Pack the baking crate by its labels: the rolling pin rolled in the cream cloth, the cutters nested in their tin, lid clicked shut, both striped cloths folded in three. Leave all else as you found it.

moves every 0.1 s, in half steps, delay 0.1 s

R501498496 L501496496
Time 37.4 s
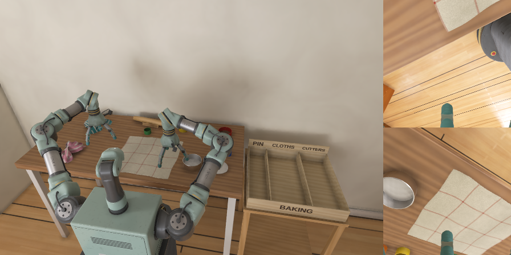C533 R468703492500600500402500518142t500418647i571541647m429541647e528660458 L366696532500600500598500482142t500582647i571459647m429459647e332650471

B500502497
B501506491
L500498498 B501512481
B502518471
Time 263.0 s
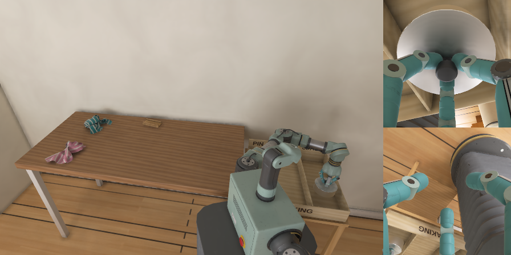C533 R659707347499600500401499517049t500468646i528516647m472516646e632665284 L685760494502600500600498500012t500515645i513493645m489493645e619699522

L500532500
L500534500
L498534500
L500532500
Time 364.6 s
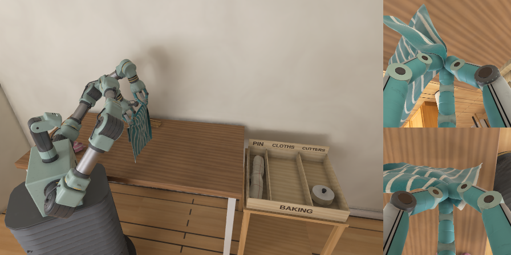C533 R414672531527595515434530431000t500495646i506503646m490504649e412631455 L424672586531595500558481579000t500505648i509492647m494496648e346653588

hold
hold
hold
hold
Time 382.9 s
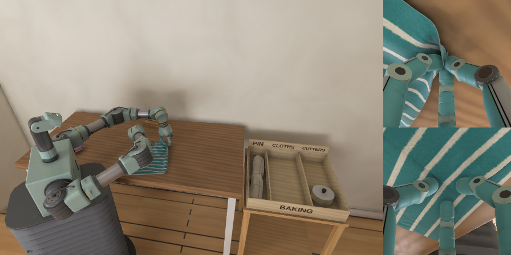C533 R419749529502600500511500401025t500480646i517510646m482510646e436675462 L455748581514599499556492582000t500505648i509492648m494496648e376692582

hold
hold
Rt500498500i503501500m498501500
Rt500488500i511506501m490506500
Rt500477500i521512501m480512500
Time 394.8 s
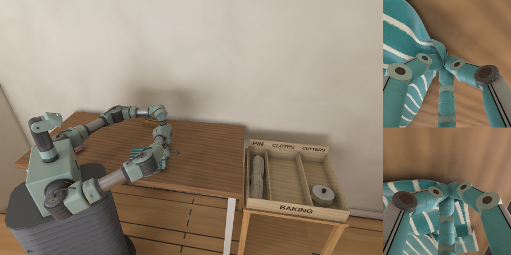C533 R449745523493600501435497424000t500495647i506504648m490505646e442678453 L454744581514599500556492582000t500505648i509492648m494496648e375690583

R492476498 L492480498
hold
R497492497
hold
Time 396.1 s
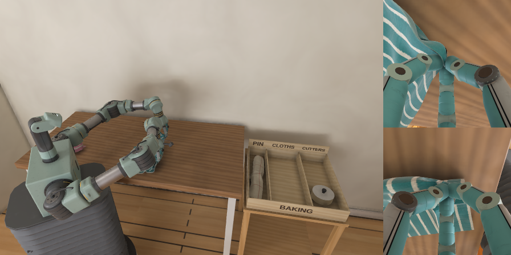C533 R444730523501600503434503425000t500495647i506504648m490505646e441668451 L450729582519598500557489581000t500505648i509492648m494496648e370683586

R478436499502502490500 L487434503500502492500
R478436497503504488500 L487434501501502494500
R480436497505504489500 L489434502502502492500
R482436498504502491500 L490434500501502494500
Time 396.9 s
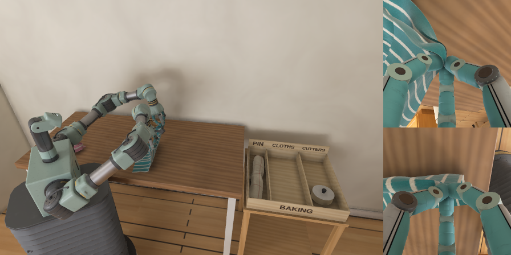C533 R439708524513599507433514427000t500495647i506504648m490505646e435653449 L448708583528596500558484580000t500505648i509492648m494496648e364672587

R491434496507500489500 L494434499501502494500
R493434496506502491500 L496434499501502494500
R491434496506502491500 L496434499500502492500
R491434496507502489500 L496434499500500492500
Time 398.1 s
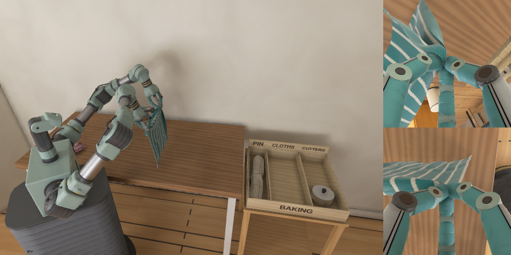C533 R435676524531594517436534431000t500495647i506504648m490505646e423634444 L446676584539592500557476578000t500505648i509492648m494496648e361656582

R497476497503500497500 L499478498
hold
hold
hold
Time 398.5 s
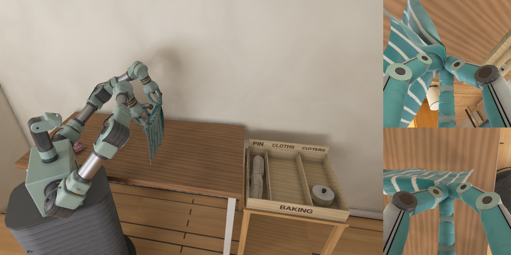C533 R435672524533593519436536432000t500495647i506504648m490505646e420632444 L446672584540591500557475578000t500505648i509492648m494496648e362653580

hold
hold
hold
hold
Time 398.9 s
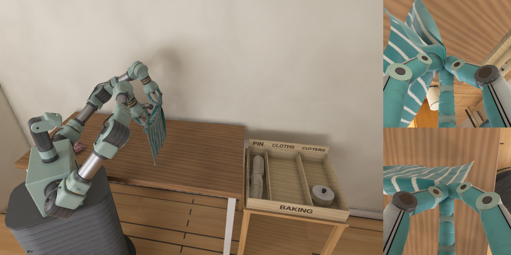C533 R435672524533593519436536432000t500495647i506504648m490505646e420631444 L446672584540591500557475578000t500505648i509492648m494496648e362653580

R499498496
hold
hold
hold
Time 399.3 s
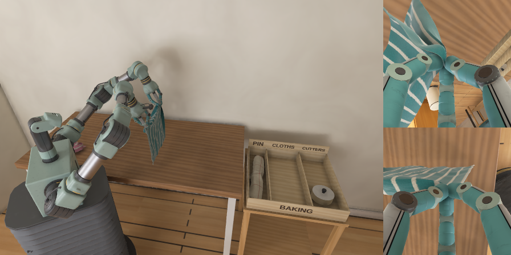C533 R435672524533593519436536432000t500495647i506504648m490505646e420631444 L446672584540591500557475578000t500505648i509492648m494496648e362653580

hold
hold
hold
hold
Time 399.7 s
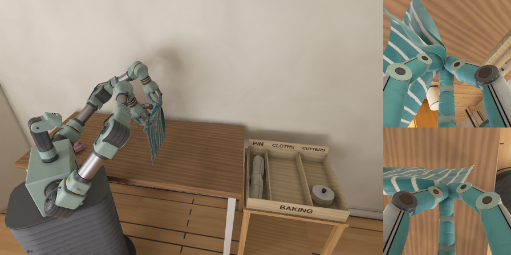C533 R435672524533593519436536432000t500495647i506504648m490505646e420632444 L446672584540591500557475578000t500505648i509492648m494496648e362653580

hold
hold
hold
B501499500
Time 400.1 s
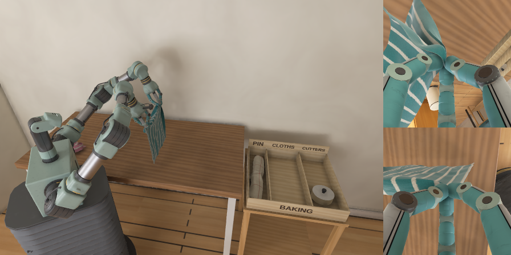C533 R435672524533593519436536432000t500495647i506504648m490505646e420632444 L446672584540591500557475578000t500505648i509492648m494496648e362653580

B503497500
B506494501
B510490502
B515485503
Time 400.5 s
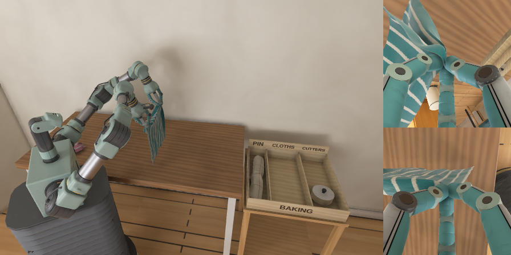C533 R437672523533593519436536432000t500495647i506504648m490505646e422632443 L448672584541591500557475578000t500505648i509492648m494496648e363653580

B520481504
B524477504
B527474504
B530470505
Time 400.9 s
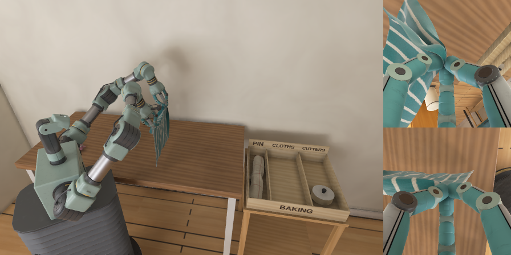C533 R447672520533593519437536431000t500495647i506504648m490505646e432632441 L458672581540591500556475579000t500505648i509492648m494496648e372653576

B534467506
B538463507
B541461507
B544458508
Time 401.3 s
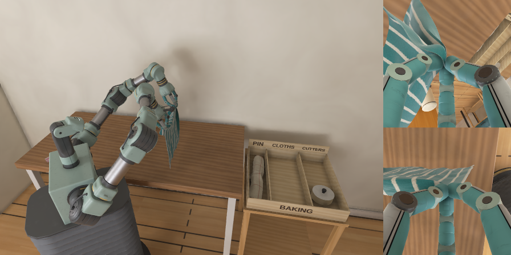C533 R464672516532593519438536430000t500495647i506504648m490505646e449632436 L473672576541591501555475580000t500505648i509492647m494496648e387653571

B547455508
B550452509
B551450509
L499496496 B553449509
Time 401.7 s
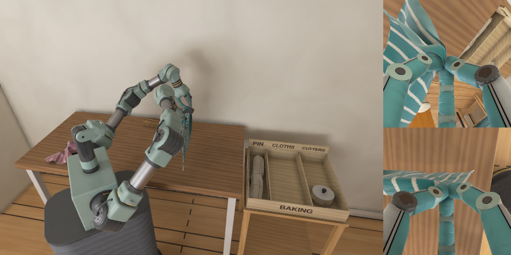C533 R487672510532593520440536429000t500495647i506504648m490505646e473632430 L495672571540591502553475581000t500505648i509492647m494496648e408653563

B555447509
B557446510
B558444510
B558444510
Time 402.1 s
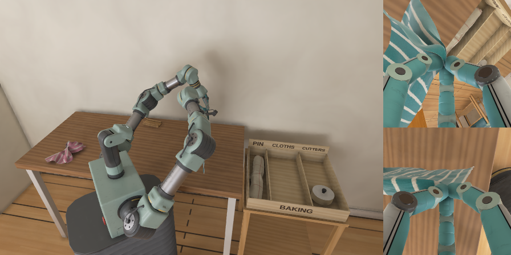C533 R514672504531593521442536427000t500495647i506504648m490505646e502632424 L521672565540591503551475582000t500505648i509492647m494496648e433653555

B559443510
B559444510
B559443510
B558444510
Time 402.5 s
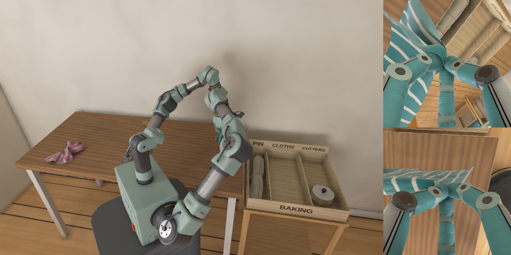C533 R540672499531593522443536426000t500495647i506504648m490505646e533632418 L545672560540591504549475583000t500505648i509492648m494496648e461653547

B558444510
B557446510
B555447510
B553449510
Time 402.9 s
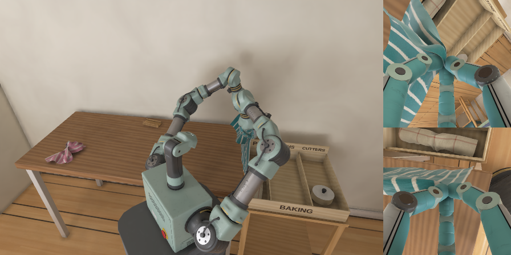C533 R572672493530593523446536424000t500495647i506504648m490505646e564632413 L575672555540592505546475585000t500505648i509492648m494496648e488653540

B551450509
B549453508
B547455508
B544458508
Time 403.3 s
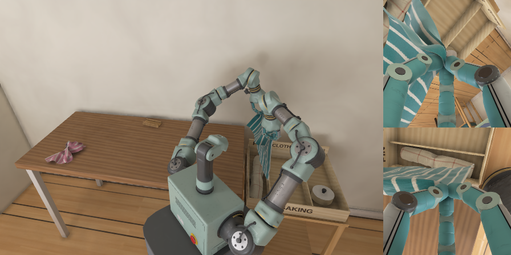C533 R598672490529593524448536423000t500495647i506504648m490505646e592631409 L599672551540592506544475586000t500505648i509492648m494496648e513653535

B541460507
B538463506
B535466506
B531470506
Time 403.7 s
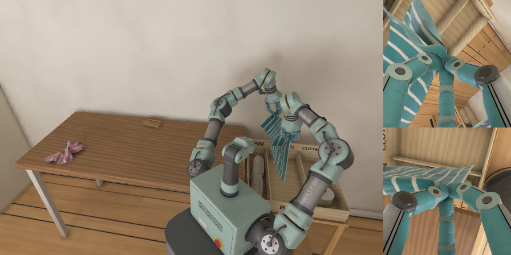C533 R618672487529593524449536422000t500495647i506504648m490505646e615631406 L619672549540592507543475587000t500505648i509492648m494496648e533653530

B527474505
B523478504
B519481503
B515485503
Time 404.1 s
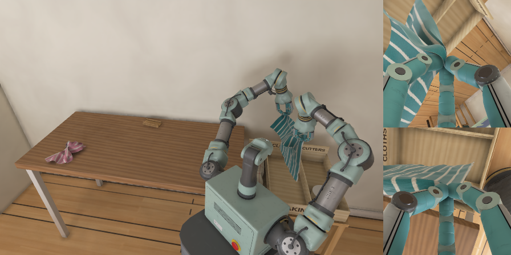C533 R630672486529593524450536421000t500495647i506504648m490505646e630631405 L630672548540592507542475587000t500505648i509492648m494496648e547653528

B511489502
B507494501
hold
hold
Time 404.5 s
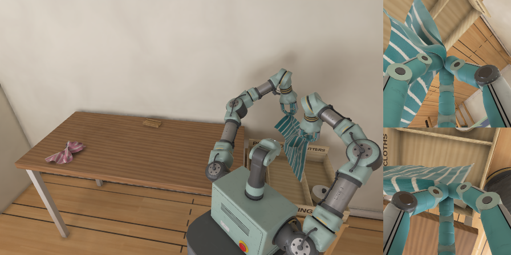C533 R637672486528593525450536421000t500495647i506504648m490505646e637631404 L636672547540592508541475588000t500505648i509492648m494496648e553653527

hold
hold
hold
hold
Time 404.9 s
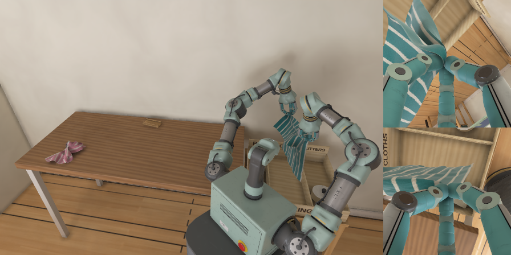C533 R636672486529593525451536421000t500495647i506504648m490505646e637631405 L635672547540591508541475588000t500505648i509492648m494496648e553653527

R501498496
hold
hold
L497496497
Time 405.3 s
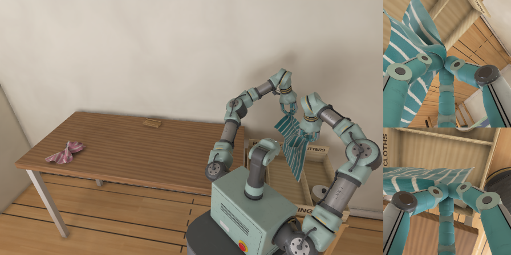C533 R636672486529593525450536421000t500495647i506504648m490505646e637632405 L636672547540592508541475588000t500505648i509492648m494496648e553653527

hold
hold
hold
hold
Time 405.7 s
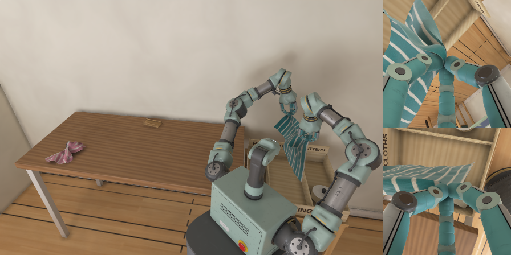C533 R636672486529593525450536421000t500495647i506504648m490505646e637632405 L636672547540591508541475588000t500505648i509492648m494496648e553653527

hold
hold
hold
hold
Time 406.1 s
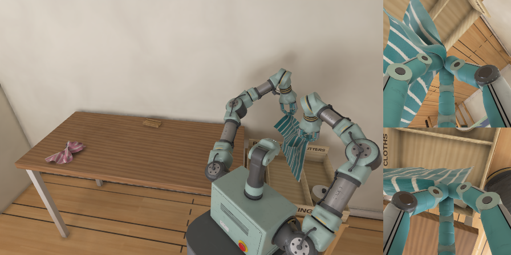C533 R636672486529593525450536421000t500495647i506504648m490505646e637632405 L635672547540591508541475588000t500505648i509492648m494496648e553653527

hold
hold
hold
hold
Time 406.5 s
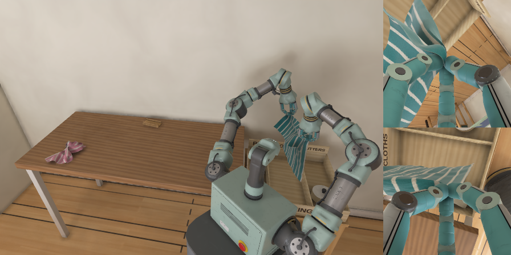C533 R636672486529593525450536421000t500495647i506504648m490505646e637632405 L635672547540591508541475588000t500505648i509492648m494496648e553653527

R490508500498502500500 L496508499500502500500
R483520502499504498500 L493520503500504500500
R471536508497508495500 L490536508500508500500
R466544513495510495500 L487544513500508498500
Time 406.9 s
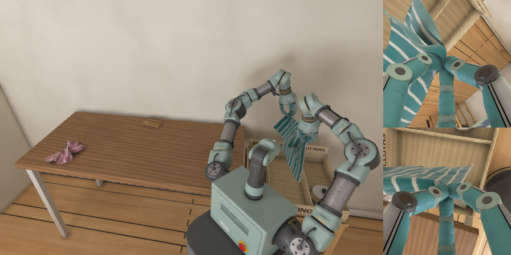C533 R635674486529593524450536421000t500495647i506504648m490505646e637632406 L635673547540592507542475587000t500505648i509492648m494496648e552654528

R460550513495512495500 L485550513500510498500
R460552513493512494500 L485552513500510498500
R460552511495512495500 L485552513500510498500
R462550512495512495500 L485550513500510498500
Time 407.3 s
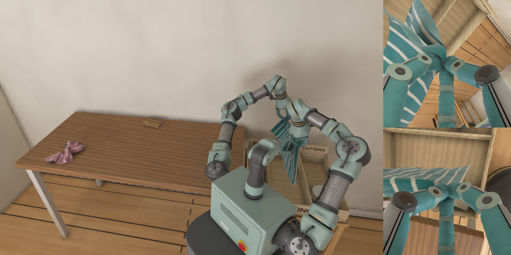C533 R628683489534592518446535424000t500495647i506504648m490505646e634634411 L633683551541591505547475585000t500505648i509492648m494496648e548660532

R460550511495512495500 L485550513500510500500
R460552513495512495500 L487550513500512500500
R458552513493512494500 L487552513500510500500
R460552513495512495500 L487552513500510498500
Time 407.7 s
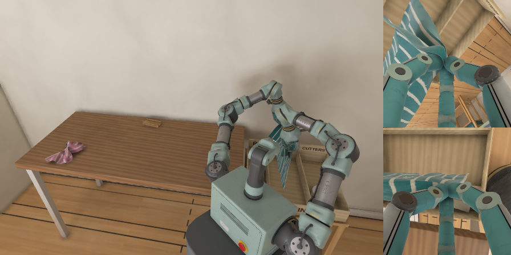C533 R622692492538592513441535427000t500495647i506504648m490504646e629637419 L630692553541591502552474581000t500505648i509492648m494496648e544667535

R464552512495512495500 L487552511500508498500
R471552510497510495500 L488552509500508498500
R481556504 L493554504500506498500
R490558500499502496500 L496558499
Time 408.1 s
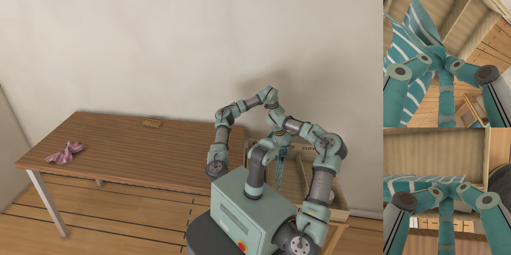C533 R617701494541591508438534430000t500495647i506504648m490504646e624641426 L629700555542591500555474579000t500505648i509492647m494496648e541673538

R497560495 L499560498501500496500
R499560496501500496500 L499558498
R499558496 L499558498501500496500
R499558496501500496500 L500558498
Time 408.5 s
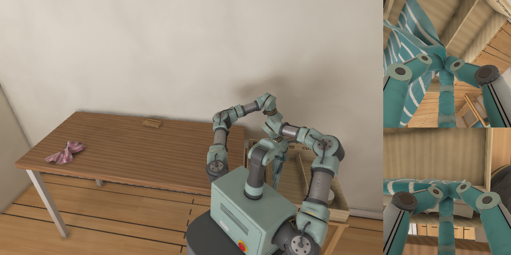C533 R616712494543590507438536430000t500495647i506504648m490504646e624646429 L628712556544590500556473578000t500505648i509492647m494496648e537680540

R508556494 L507556496499500496500
R516552493501500496500 L516552493
R529548490501500496500 L527546492499500496500
R536544488 L535544490501500496500
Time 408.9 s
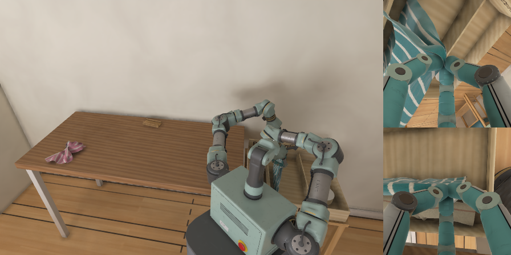C533 R617722494545589508439537430000t500495647i506504648m490504646e627651432 L630722555545589499555472578000t500505648i509492647m494496648e536686541

R540542487501500496500 L542542489501500494500
R542542487501500496500 L542542487
R542542487501500496500 L542540489501500494500
R542542487501500496500 L542542489
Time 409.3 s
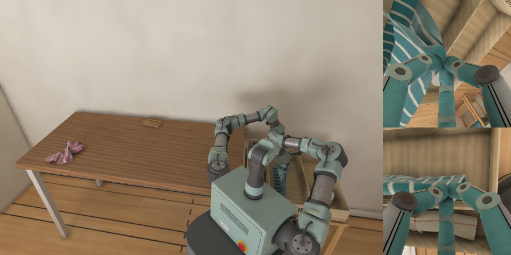C533 R624730493547588508440539430000t500495647i506504648m490504646e631655431 L637730554548588500555471578000t500505648i509492647m494496648e540691541

R542540487501500496500 L542540489501500494500
R542540487501500494500 L542542489
R542542487 L542540487499500494500
R542542489501500494500 L542540489
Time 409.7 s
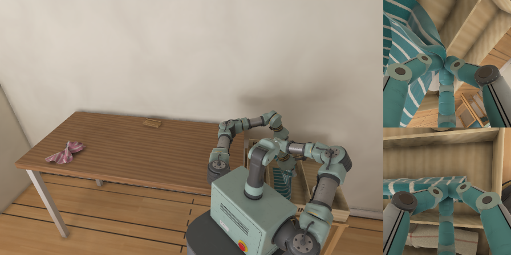C533 R632737491549587509441541431000t500495647i506504648m490504646e636659430 L644738553550587500554469578000t500505648i509492647m494496648e545695540

R542542489 L542540489499500494500
R542542487501500494500 L542542489
R542542487 L542542487501500494500
R542542487499500494500 L542540489
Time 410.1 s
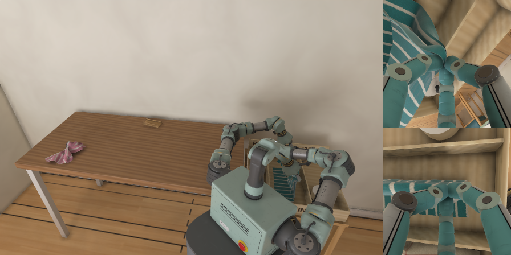C533 R639745490552585509442543431000t500495647i506504648m490504646e640664430 L652745551552585499553468578000t500505648i509492647m494496648e551700538

R542540489 L542540489501500494500
R542540487501500496500 L542540489
R542538487501500496500 L542540489501500494500
R544536486501500494500 L544536488501500494500
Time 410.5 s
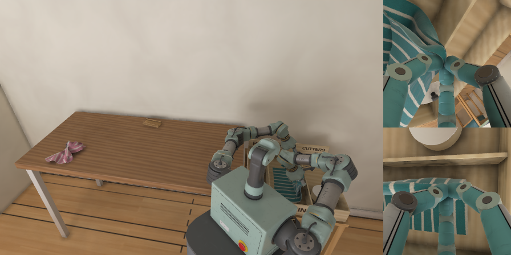C533 R645752489554584509443544431000t500495647i506504648m490504646e643669429 L658752550554584499553467578000t500505648i509492647m494496648e557705535

R548530487501500494500 L548530487501500494500
R553524486501500494500 L550524487501498494500
R557518487501500494500 L555518486501500494500
R557516485501500494500 L557514485499500494500
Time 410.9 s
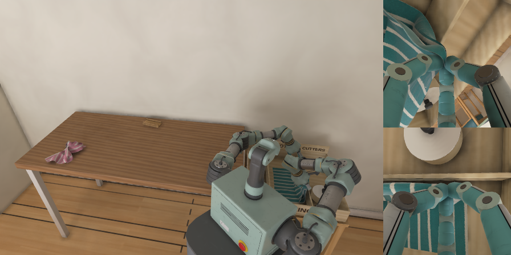C533 R654757487556582509444546431000t500494647i506504648m490504646e647673427 L666758549557582499552465578000t500505648i509492647m494496648e564709531

R559510485501500494500 L557510485500500492500
R557506485502500492500 L555506484
R546502486 L546502488501498494500
R533500489 L533498489501498494500
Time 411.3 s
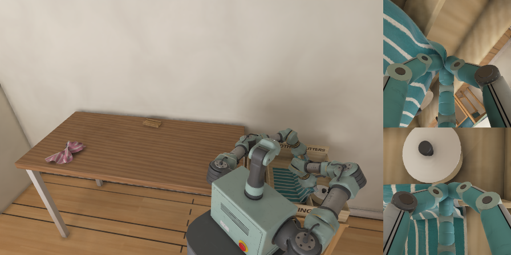C533 R665760485559580510446549431000t500494647i506504648m490504646e651675424 L677761546560580499550463578000t500505648i509492647m494496648e573711526

R518500492500500498500 L518496494
hold
hold
hold
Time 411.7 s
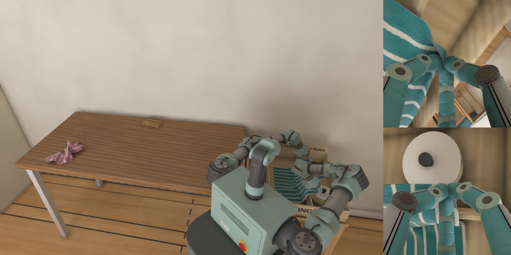C533 R668761484560579510447550431000t500494647i506504648m490504646e652676422 L681761546562579500549462579000t500505648i509492647m494496648e578711522

hold
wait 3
R490492500 L490492498501500502500
R481486502500500502500 L480486499
R469480503 L469478503501500504500
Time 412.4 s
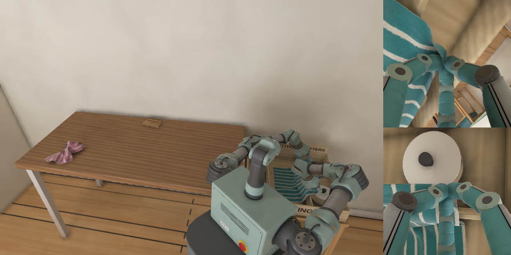C533 R668760485560579510447550431000t500494647i506504648m490504646e652676422 L681760546561579500549462578000t500505648i509492647m494496648e578711523

R462476503499500504500 L458476504
R456476504499500504500 L455474506501500504500
R455476506499500506500 L454478506501500506500
R454482506499500506500 L453482507
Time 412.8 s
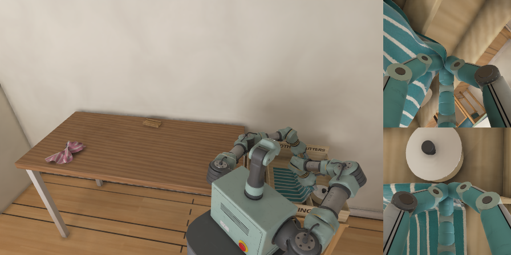C533 R661757486559580510446548431000t500494647i506504648m490504646e650673424 L674757547559580500550463578000t500505648i509492647m494496648e572710527

R454490506499500506500 L451488507501500506500
R451494507501500506500 L449492507501500506500
R449496507501500506500 L449494507501500506500
R451496507501500506500 L449496507499500506500
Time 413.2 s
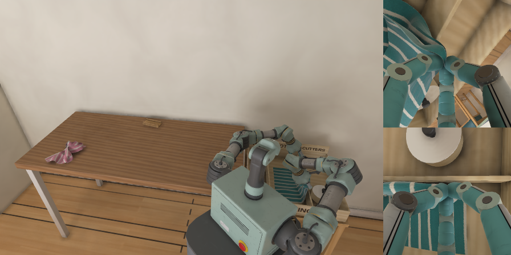C533 R654756487556582510445546431000t500494647i506504648m490504646e647672426 L667756548557582500551464578000t500505648i509492647m494496648e565708531

R451500507499500506500 L451500507499500506500
R451506507498500508500 L451506507500500508500
R454512506498500508500 L453512507500500508500
R454514506498500508500 L454514506500502508500
